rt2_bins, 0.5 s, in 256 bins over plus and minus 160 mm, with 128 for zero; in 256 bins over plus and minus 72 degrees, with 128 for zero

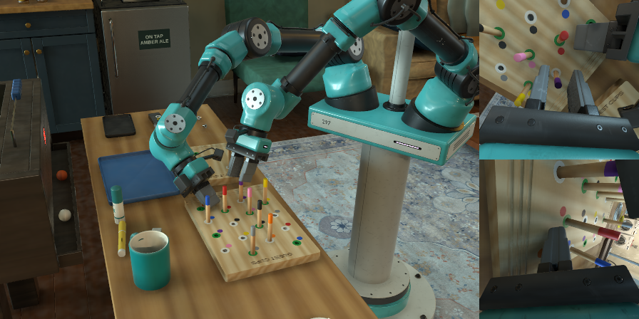R 794 -116 35, 0 77 -64, 0 64 77, 0. L 730 -77 98, 42 -2 -91, -6 -100 0, 28. Camera 1605 619 709, -70 -56 -45, -62 78 0

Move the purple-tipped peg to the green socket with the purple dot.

0 128 128 128 128 128 128 255 128 128 121 128 128 128 178
